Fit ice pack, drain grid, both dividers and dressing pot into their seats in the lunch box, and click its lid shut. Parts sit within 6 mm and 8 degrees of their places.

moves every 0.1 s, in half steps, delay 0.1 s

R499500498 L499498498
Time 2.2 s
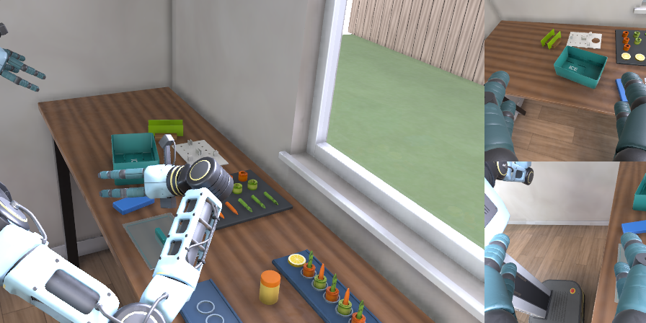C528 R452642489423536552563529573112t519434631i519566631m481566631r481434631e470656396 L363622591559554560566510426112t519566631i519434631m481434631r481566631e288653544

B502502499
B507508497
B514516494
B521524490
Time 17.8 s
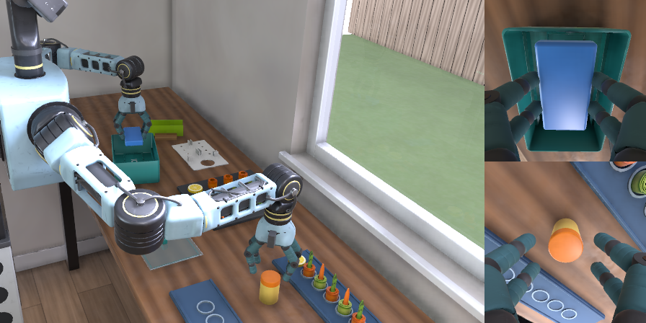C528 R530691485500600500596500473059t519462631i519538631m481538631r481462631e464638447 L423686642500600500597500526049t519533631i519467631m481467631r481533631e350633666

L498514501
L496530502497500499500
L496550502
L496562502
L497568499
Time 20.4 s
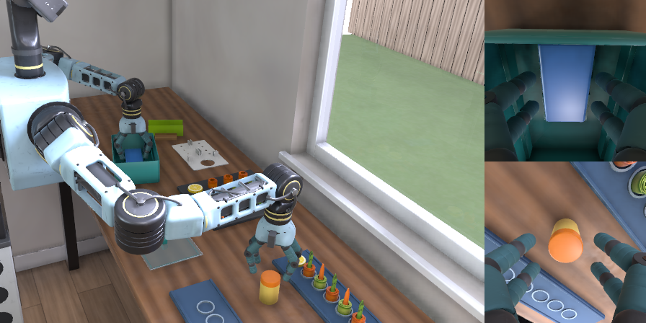C528 R530691485500600500596500473059t519462631i519538631m481538631r481462631e464638447 L422703642501600499597500526061t519539631i519462631m481462631r481538631e349637665

L510378506508498489500
L525394514513496478500
L544420525521494470500
L561452532524492463500
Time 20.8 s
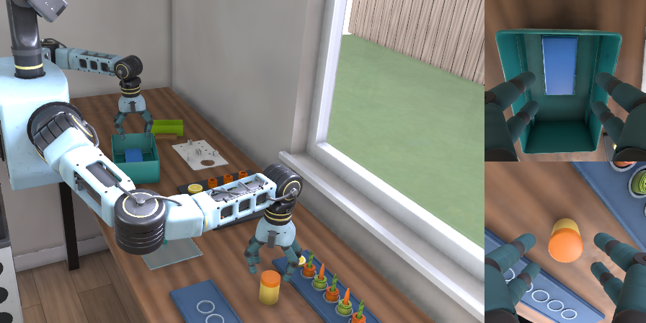C528 R530691485500600500596500473059t519462631i519538631m481538631r481462631e464638447 L424684643506600503596493526061t519539631i519461631m481461631r481539631e348633666

L572476538525492461500
L586492547522490462500
L598498554518490464500e541510502
L608500560510488475500e559518502
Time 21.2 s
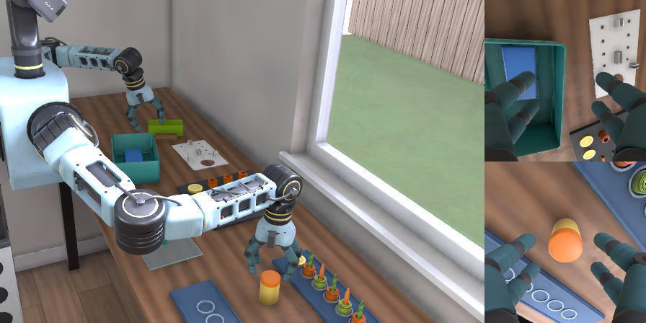C528 R530691485500600500596500473059t519462631i519538631m481538631r481462631e464638447 L437678650526595517591470528061t519539631i519461631m481461631r481539631e350633666

L617500565504488485500e584520498
L620502566495488498500
L620506566488488508500
L604522556481488521500
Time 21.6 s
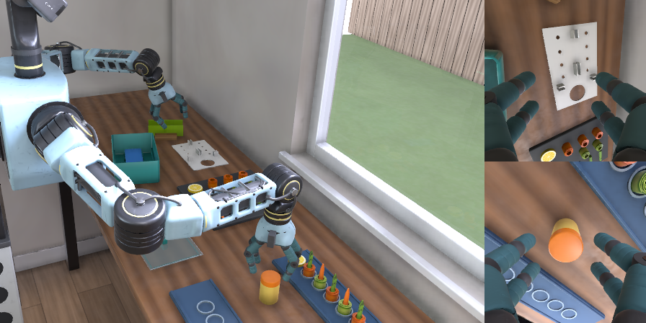C528 R530691485500600500596500473059t519462631i519538631m481538631r481462631e464638447 L456678661534591522585460534061t519539631i519461631m481461631r481539631e363636666

L583540546478488529500
L555562529475490535500
L530578516475490535500
L513588507478492533500
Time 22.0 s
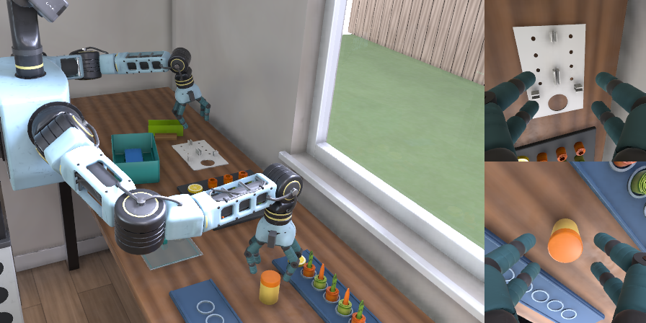C528 R530691485500600500596500473059t519462631i519538631m481538631r481462631e464638447 L471684669518598512588478543061t519539631i519461631m481461631r481539631e384638661

L504592503484494526500
L498582501491496518500
L496564500496498509500
L496538500
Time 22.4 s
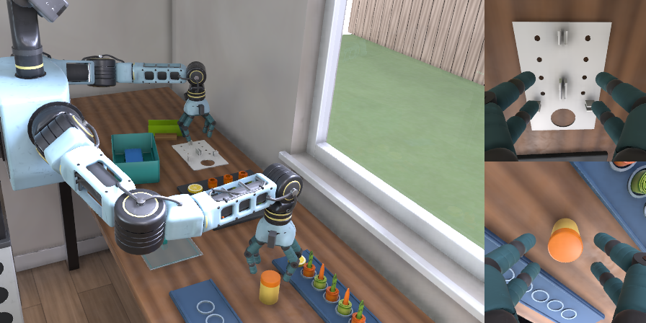C528 R530691485500600500596500473059t519462631i519538631m481538631r481462631e463638447 L473698670501600501588498548061t519539631i519461631m481461631r481539631e396641654

hold
hold
hold
hold
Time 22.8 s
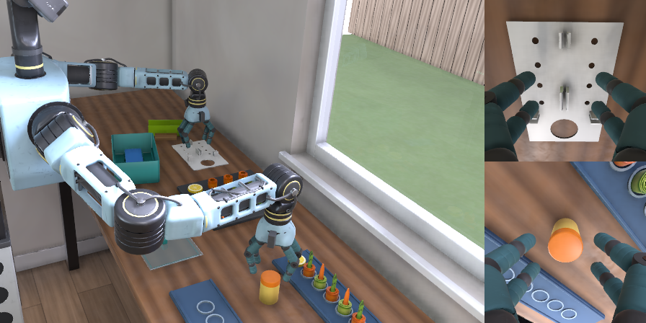C528 R530691485500600500596500473059t519462631i519538631m481538631r481462631e463638447 L473703670500600500588500548061t519539631i519461631m481461631r481539631e398642652

L497510499t500494501i500505501m500505500r500495500
L496522500
L496530500t500495500i500505500m500505500r500495500
L496528500t500495500i500505500m500505500r500495500
L497522499t500495500i500505500m500505500r500495500
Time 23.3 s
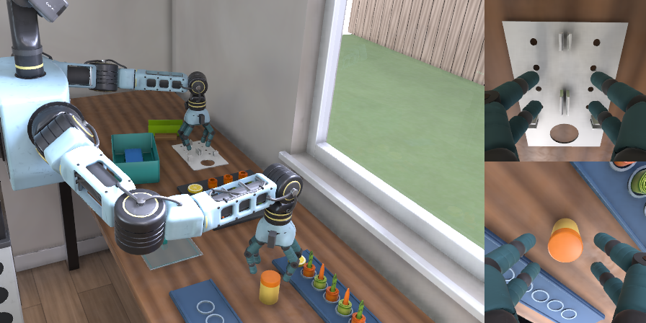C528 R530691485500600500596500473059t519462631i519538631m481538631r481462631e464638447 L472706670500600500587500548052t519534631i519466631m481465631r481535631e398643652

L497514499t500495500i500505500m500505500r500495500
Lt500495500i500505500m500505500r500495500
L497502499t500495500i500505500m500505500r500495500
Lt500495500i500505500m500505500r500495500
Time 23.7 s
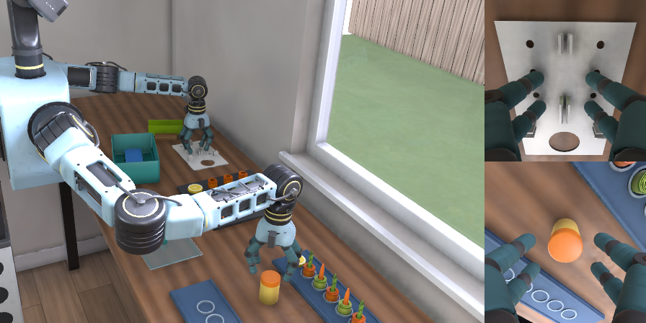C528 R530691485500600500596500473059t519462631i519538631m481538631r481462631e464638447 L472709670500600500587500548041t519528631i519471631m481471631r481530631e398645651

Lt500495500i500505500m500505500r500495500
Lt500495500i500506500m500505500r500495500
Lt500495500i500505500m500505500r500495500
Lt500495500i500505500m500505500r500495500
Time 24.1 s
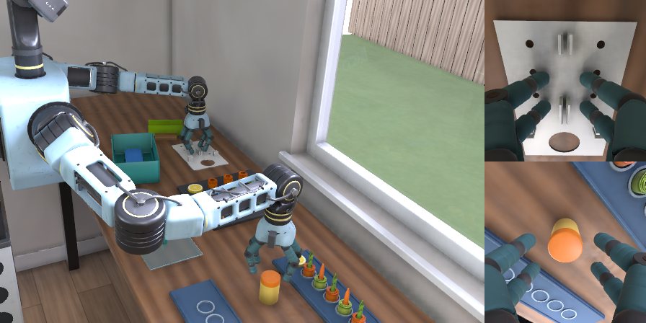C528 R530691485500600500596500473059t519462631i519538631m481538631r481462631e464638447 L473709670500600500587500548029t519522631i519477631m481476631r481524631e398645651

Lt500495500i500506500m500505500r500495500
Lt500495500i500505500m500505500r500495500
Lt500495500i500505500m500505500r500495500
Lt500495500i500505500m500505500r500495500
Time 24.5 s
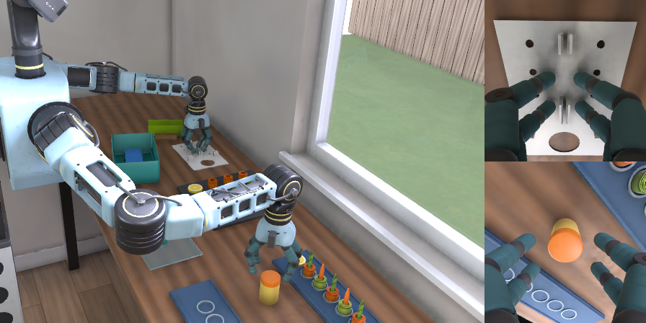C528 R530691485500600500596500473059t519462631i519538631m481538631r481462631e464638447 L473709670500600500587500548016t519515631i519483631m481482631r481518631e398645651

Lt500495500i500505500m500505500r500495500
Lt500495500i500506500m500505500r500495500
Lt500495500i500505500m500505500r500495500
Lt500495500i500506500m500501500r500499500
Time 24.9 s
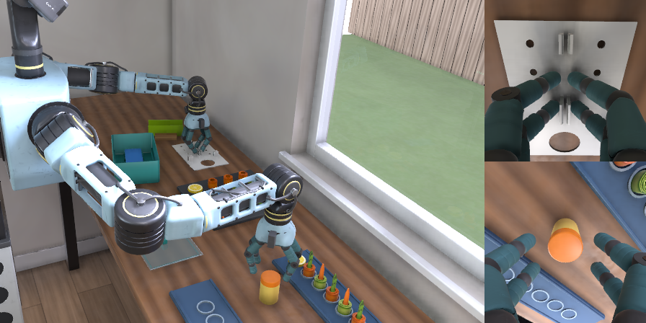C528 R530691485500600500596500473059t519462631i519538631m481538631r481462631e464638447 L473709670500600500587500548004t519509631i519489631m481487631r481513631e398645651

Li500506500
Lt500496497i500507496m500509496r500491496
Lt500495496i500509495m500512495r500488495
Lt500498498i500503497m500507497r500493497
Lr500494498
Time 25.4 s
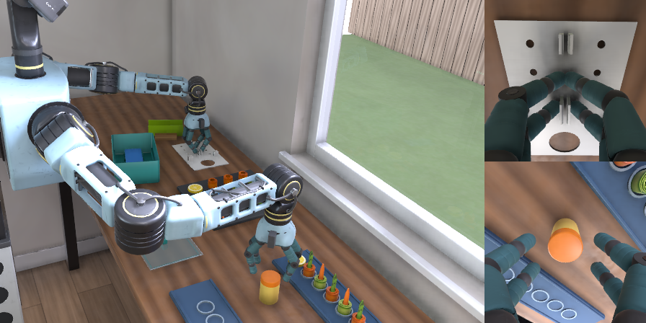C528 R530691485500600500596500473059t519462631i519538631m481538631r481462631e464638447 L473709670500600500587500548000t519506630i519494630m481488631r481512631e398645651

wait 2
L496482500
L492464497
L483438493500504500500
L470420484500506500500
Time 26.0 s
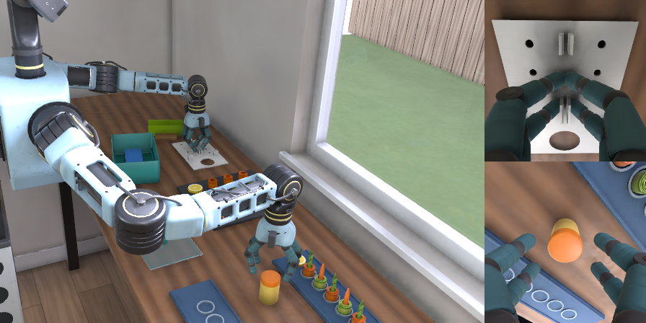C528 R530691485500600500596500473059t519462631i519538631m481538631r481462631e464638447 L472707669500600500588500548000t519506630i519493630m481488631r481512631e398644652

R496498500 L447412470500510500500
L425416457498514501500
L403430445498516501500
L393446437498518501500
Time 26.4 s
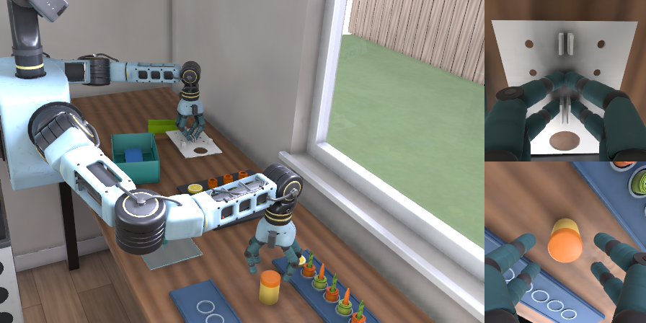C528 R530691485500600500596500473059t519462631i519538631m481538631r481462631e463638447 L466694665501600501590499544000t519506630i519493630m481488631r481512631e388640658

L384462433498518501500
L381474432499518503500
L380482430499518503500
L383488431499516503500
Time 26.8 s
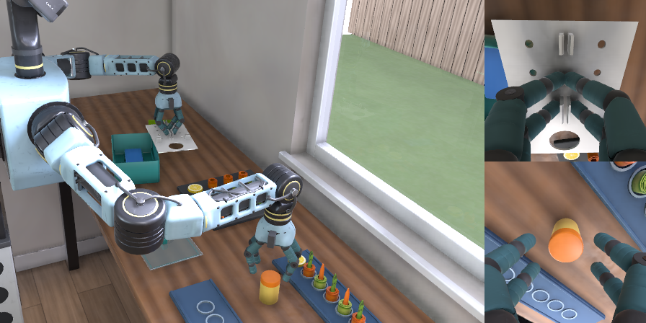C528 R530691485500600500596500473059t519462631i519538631m481538631r481462631e464638447 L448686654501600501594498535000t519506630i519493630m481488631r481512631e371639665

L392494435496514502500
L403500443496510502500
L425506457
L446512469
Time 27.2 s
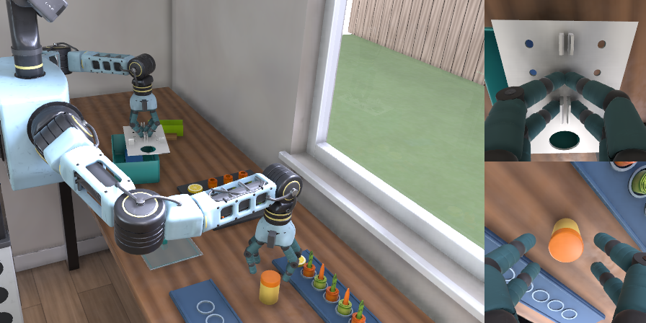C528 R530691485500600500596500473059t519462631i519538631m481538631r481462631e464638447 L430685643501600501596498527000t519506630i519493630m481488631r481512631e356636666

L471510481499502503500
hold
hold
hold
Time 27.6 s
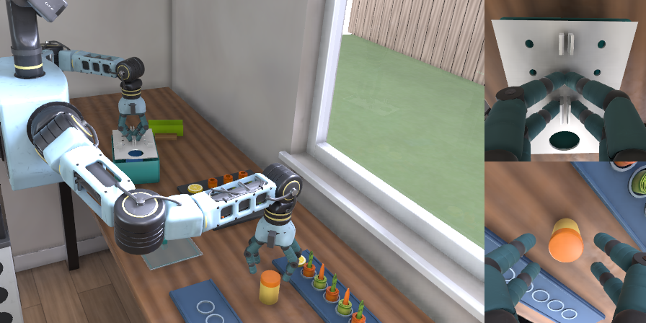C528 R530691485500600500596500473059t519462631i519538631m481538631r481462631e464638447 L423687639500600501597499525000t519506630i519493630m481488631r481512631e351635666

hold
L496498502496500497500i500503499
L495500503493500495500
L495504503493500495500
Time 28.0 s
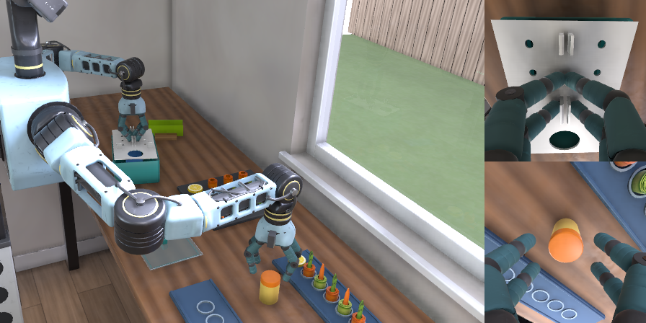C528 R530691485500600500596500473059t519462631i519538631m481538631r481462631e464638447 L423687639500600500597500525000t519506630i519493630m481488631r481512631e351635666

L496508502496500496500i500504499
L496514502
L497522499
L497534499
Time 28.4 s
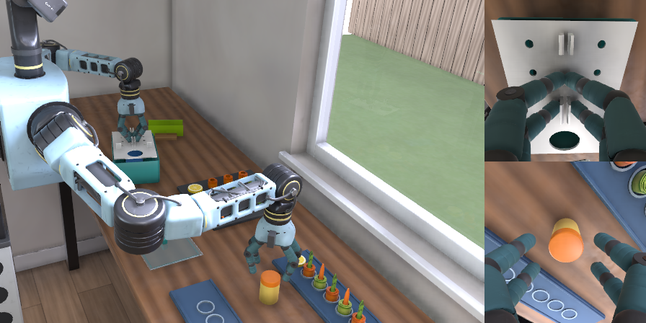C528 R530691485500600500596500473059t519462631i519538631m481538631r481462631e464638447 L423688640503600497597498525000t519506630i519493631m481488631r481512631e349634666

L497544499
L498552501i500503499m500506498
L498552501
L496558502t500496499i500506498m500508498r500491497
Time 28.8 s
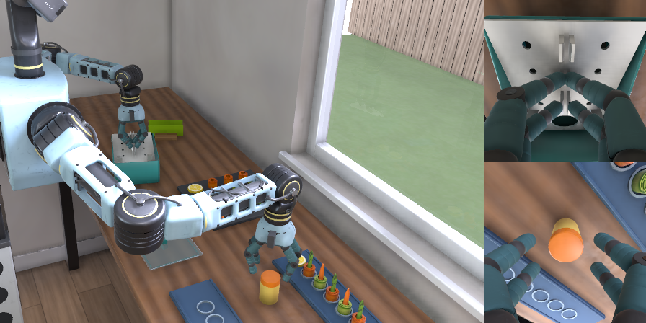C528 R530691485500600500596500473059t519462631i519538631m481538631r481462631e464638447 L423693639503600498597498525000t519506630i519493630m481490630r481511631e349636665

L496568502m500508497
R503500510 L503504510498500501500r500491497
L504504512498500501500
L504504512496500500500t500496499i500507498m500511496r500488495
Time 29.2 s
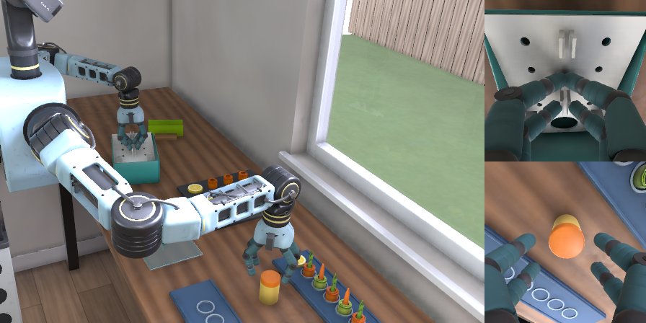C528 R530691484500600501596500473059t519462631i519538631m481538631r481462631e464638447 L423694638504600501597496525000t518505629i519494628m481489631r481512631e349636665

Lt500495498i500509497m500512495r500488495
hold
hold
L497506504
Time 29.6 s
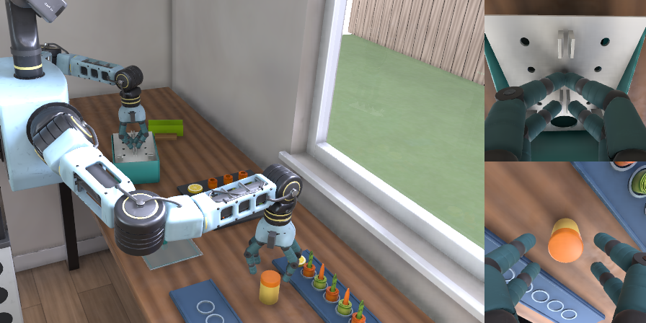C528 R530691485500600500596500473059t519462631i519538631m481538631r481462631e464638447 L424694640504600500597496525000t518505630i519494629m481488631r481511631e349637665

L496504502t500496498i500508497
L496502502t500498499i500505498m500509496r500491496
L498500501i500504498
L498498501t500498499
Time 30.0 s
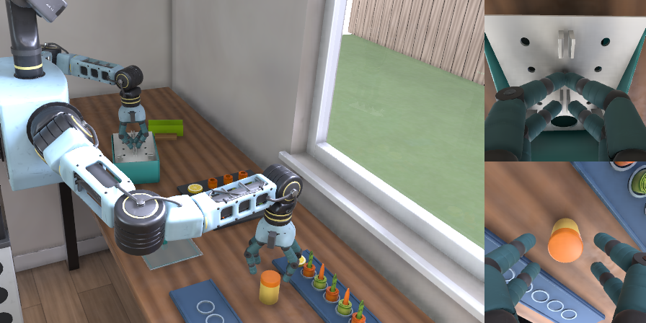C528 R530691485500600500596500473059t519462631i519538631m481538631r481462631e464638447 L424693640504600500597497525000t518505630i519494629m481489631r481511631e349636665

L497494499m500509497r500491497
L497482499t500497499
R497498499 L497466499i500505499
L498458501t500496499i500506498m500506498r500495498
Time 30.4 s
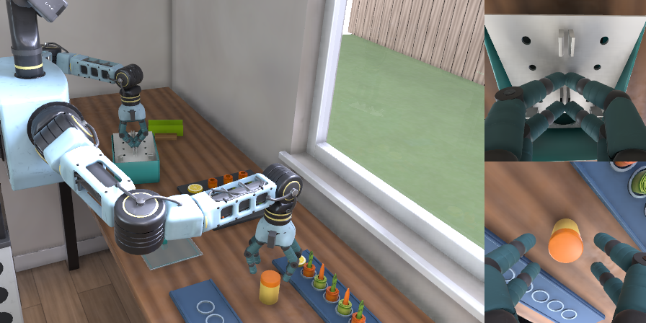C528 R530691485500600500596500473059t519462631i519538631m481538631r481462631e464638447 L424692640504600499597497525000t518506630i519493629m481493630r481506630e349636665

L496458502t500495498i500508497m500506497r500494497
L498470501t500494498i500509497m500507497r500493497
Lt500493497i500511496m500508496r500492496
L497496499t500492497i500512495m500510496r500491496
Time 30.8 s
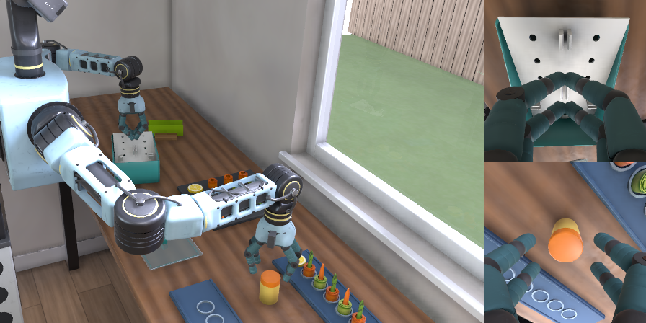C528 R530691485500600500596500473059t519462631i519538631m481538631r481462631e464638447 L424686640504600499597496525000t518505630i519494630m481494629r481506629e349634666

Lt500499500i500503499m500501500r500499500
Li500502499r500501500
Lr500500499
Lt500498499r500499499
Lr500498499
L496498502497500499500
L496494504494498496500m500502499
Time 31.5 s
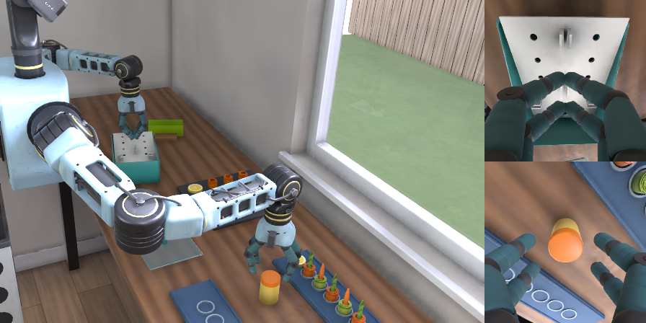C528 R530691485500600500596500473059t519462631i519538631m481538631r481462631e464638447 L424686640504600499597497525000t518506631i519493630m481493630r481507630e349634666

L496498504494498496500
L496510502
L496526502497500499500
L498540501
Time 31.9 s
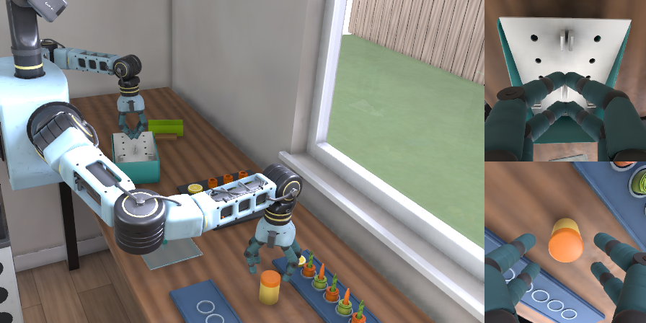C528 R530691485500600500596500473059t519462631i519538631m481538631r481462631e464638447 L423686640505600496596496526000t518506631i519493630m481493630r481507630e347634665

L498548501
L497552499
L497548499
L497544499r500498500
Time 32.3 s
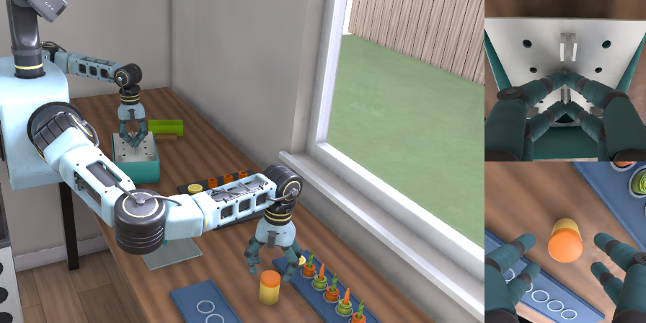C528 R530691485500600500596500473059t519462631i519538631m481538631r481462631e464638447 L423693640506600495597496526000t518506631i519493630m481494629r481507629e347635665

L496552502t500494497i500508496m500506498r500492498
L498556505t500486493i500519489m500517492r500481491
L502504508498500501500t500481489i500527483m500525486r500473485
hold
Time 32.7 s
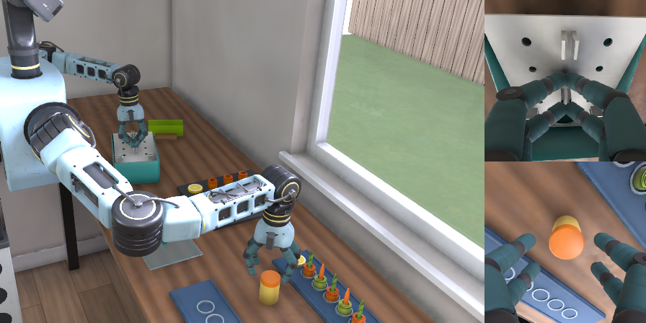C528 R530691484500600501596500473059t519462631i519538631m481538631r481462631e464638447 L423693640508600495596494526000t518505630i519494629m481495627r481507628e347635665

Lt500481490
Li500527483m500525485r500474484
Lm500526484
hold
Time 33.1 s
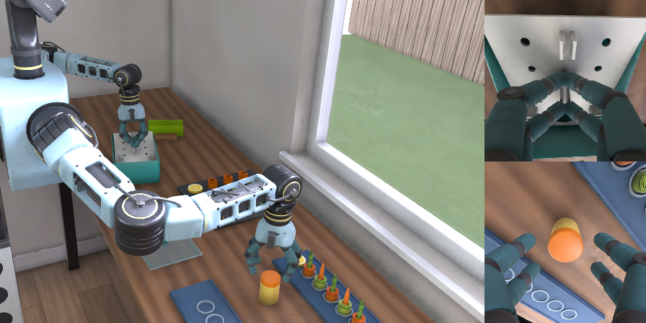C528 R530691485500600500596500473059t519462631i519538631m481538631r481462631e464638447 L424693640507600494597495526000t518504630i519494629m481494629r481506629e347635665

L499504503t500483489i500526482
L499502503m500525484
L497500504t500484489i500525482
L496498502t500485490i500524483
Lt500485490i500523483r500476484
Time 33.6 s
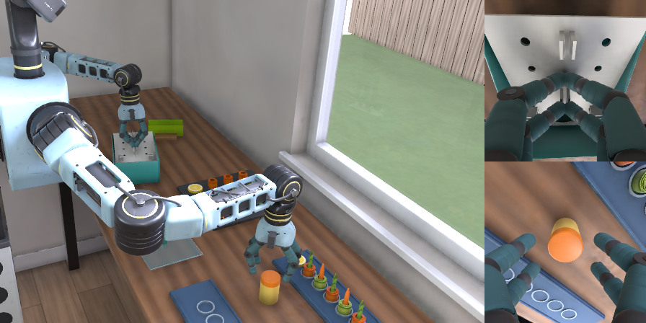C528 R530691485500600500596500473059t519462631i519538631m481538631r481462631e464638447 L424693640506600494597495526000t518504629i519495629m481494629r481506629e347635665

L499494498510500502500t500491493i500516488m500518488r500482488
L499488494519500506500t500507499i500498498m500501498r500499497
L500486491528500511500t500520503i500481503m500485502r500515502
L501490493533500513500t500521503i500477504m500482503r500518502
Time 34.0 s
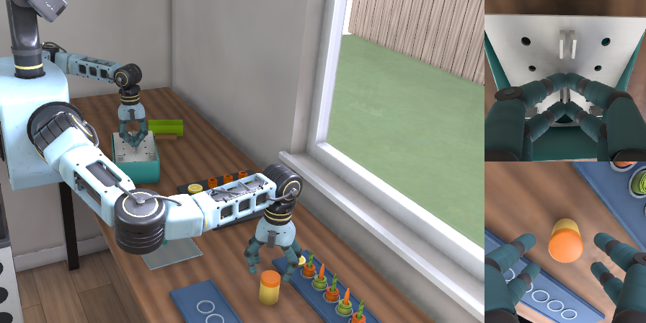C528 R530691485500600500596500473059t519462631i519538631m481538631r481462631e464638447 L424692640505600499597495526000t518507628i519495627m481494628r481506629e348636665

L500496496537500515500t500514503i500482504m500485503
L500502496537500515500t500505500i500492501m500492501r500508501
L499504498530498512500t500499500
L498508501521498507500i500501500m500499500
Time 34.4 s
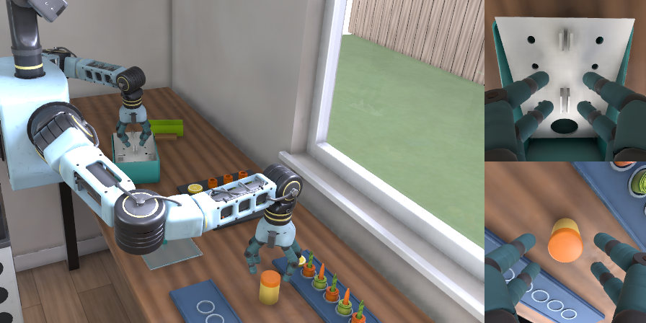C528 R530691485500600500596500473059t519462631i519538631m481538631r481462631e464638447 L424691640497598519597498525035t518526631i519475631m481478631r481522631e358640665

L496510502
L497512504505500502500t500499500i500502500r500499500
L496510502t500499500m500501500
L496506502t500499500
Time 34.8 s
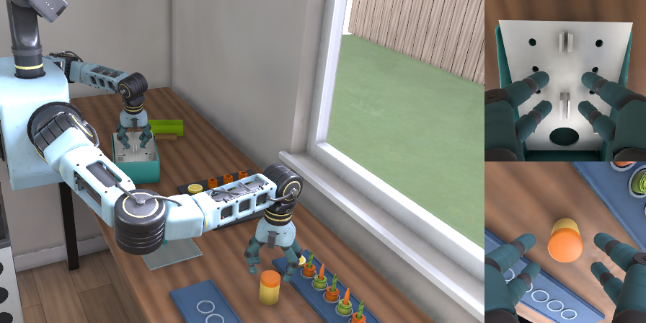C528 R530691485500600500596500473059t519462631i519538631m481538631r481462631e464638447 L424693640493596528597499526032t518524631i519476631m481477631r481523631e362642665

Lt500499500i500501500
hold
Lt500499500i500501500
Li500501500
L498500501t500495500i500505500m500505500r500495500
L498504501
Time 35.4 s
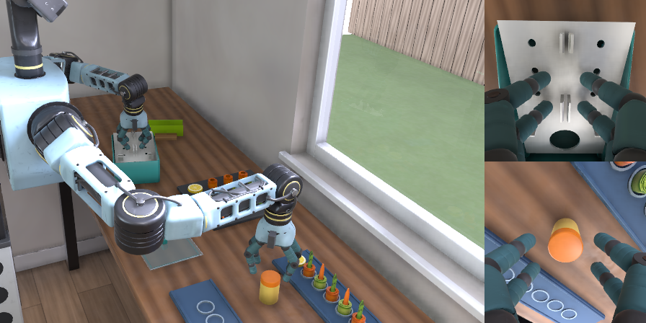C528 R530691485500600500596500473059t519462631i519538631m481538631r481462631e464638447 L424693640493596528597500525029t518523631i519477631m481478631r481522631e362642665

L499504503498500501500t500495500i500505500m500505500
L498506501t500495500i500505500m500505500r500495500
L498504501497502499500t500495500i500505500m500505500
Lt500495500i500505500m500505500r500496500
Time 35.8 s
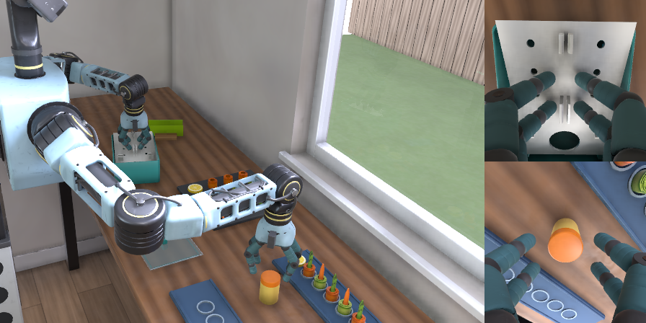C528 R530691485500600500596500473059t519462631i519538631m481538631r481462631e464638447 L424694640493596527597500526018t518517631i519483631m481483631r481517631e362642665

Lt500495500i500505500m500505500r500495500
L496500502500500500500t500495500i500505500m500505500
Lt500495500i500505500m500500499r500498500
L498500501t500495500i500505500m500499500r500501500
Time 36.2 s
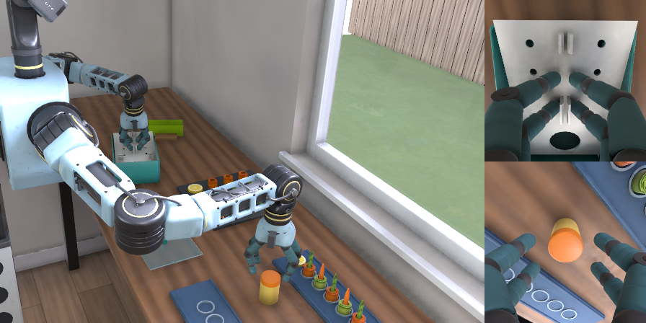C528 R530691485500600500596500473059t519462631i519538631m481538631r481462631e464638447 L424694640493596527597500525006t518510631i519488631m481487632r481513631e361642665

Lt500495500i500505500
Lt500498500i500503500m500501500r500499500
Lt500496498i500507497m500509497r500490497
Lt500489493i500518489m500521490r500479490
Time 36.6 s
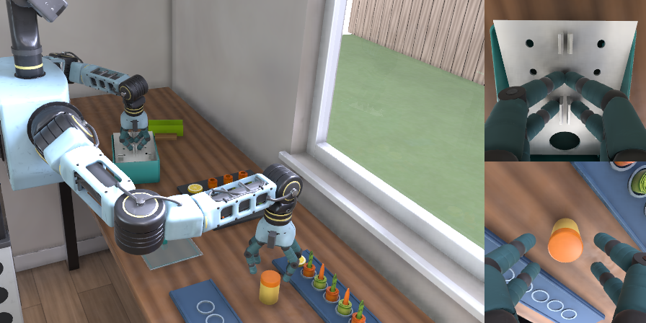C528 R530691485500600500596500473059t519462631i519538631m481538631r481462631e464638447 L424694640493596527597500525000t518506631i519492632m481487631r481513631e362642665

Lt500482488i500528481m500530482r500470482
Lt500482489m500530482r500470482
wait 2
R487498513t500505500i500495500m500495500r500505500 L496494500r500471482
R477498529 L496490500497500499500
R460496554502498495500t500505500i500495500m500495500r500505500 L496480500495500498500t500486492i500523485m500526485r500474485
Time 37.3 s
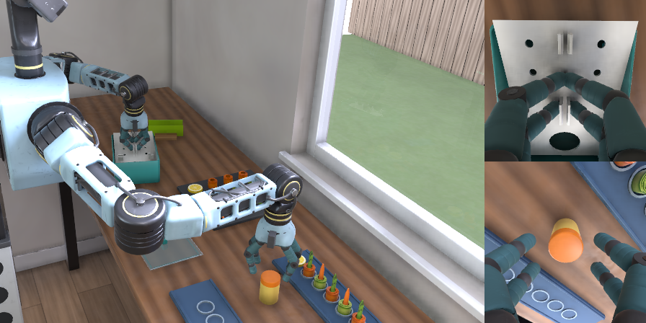C528 R530691485500600500596500473058t519463631i519537631m481537631r481463631e464638447 L424694640493596527597500525000t518504629i519494630m481489631r481511631e362642665

R447494573503498492500t500505500i500495500m500495500r500505500 L496472500492500497500t500492496i500514492m500518492r500483492
R434492591504496487500t500505500i500495500m500495500r500505500 L494462501487500497500t500499499i500504497m500508497r500492497
R425492605509494482500t500505500i500495500m500495500r500505500 L495456503485500496500t500502500i500499499m500504498r500496498
R419492612511490477500t500505500i500495500m500495500r500505500 L495454507t500502500m500504498r500496498
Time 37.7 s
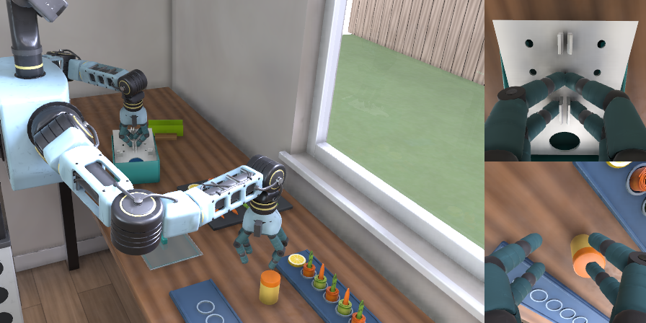C528 R523690496504600501597496474045t519470631i519531631m481531631r481469631e462637446 L423690640494597523597500525000t518505630i519494630m481488631r481511631e360640665

R416492613513488473500t500505500i500495500m500495500r500505500 L494454514
R418492613515486472500t500505500i500494500m500494500r500506500 L488452535497500499500t500497498i500506497m500510496r500490496
R418494613517486471500t500505500i500494500m500494500r500506500 L479454557t500489494i500517491m500521490r500479490
R417494615516486474500t500505500i500494500m500494500r500506500 L470468584497500499500t500483490i500526483m500531482r500470482
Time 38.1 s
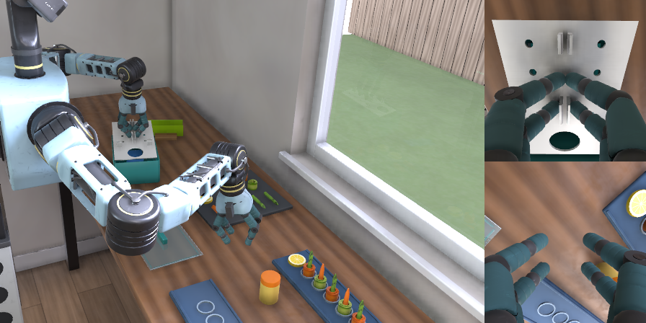C528 R510689515519598507596483480033t519476631i519525631m481525631r481475631e461637444 L423683643495598518597500525000t518507629i519493629m481488631r481512631e357637666

R417492615516486474500t500505500i500494500m500494500r500506500 L463482605t500489494i500517490m500523488r500478488
R418490614516486479500t500505500i500494500m500494500r500506500 L459494619497500499500t500496498i500507496m500513494r500487494
R420492613515486486500t500505500i500494500m500494500r500506500e528566564 L459498623t500503502i500497501m500504499r500496499
R422492613515486495500t500505500i500494500m500494500r500506500e528570580 L459500623t500503501
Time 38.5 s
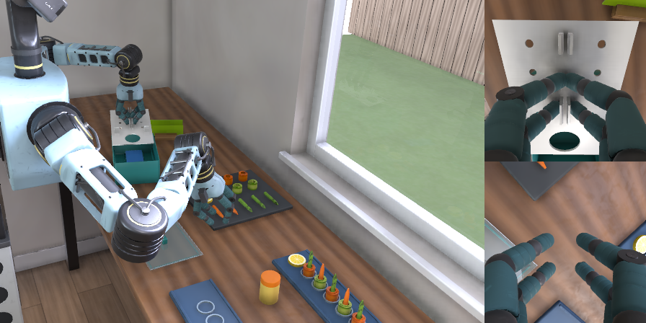C528 R496688534532593518594470485020t519482631i519518631m481518631r481482631e464646450 L417679659496599516597500525000t518506628i519495628m481489631r481511631e345631665

R422492613513484500500t500505500i500494500m500494500r500506500 L460500621499500498500
R421492611512484505500t500505500i500495500m500495500r500505500 L460502609t500497499i500505498m500510496r500490496
R421492611511484508500t500503499i500494498m500494498r500506498 L465502596t500488494i500516491m500521489r500479489
R423492610509484509500t500511496i500484493m500484493r500516493 L472500574t500482490i500525483m500531481r500469481
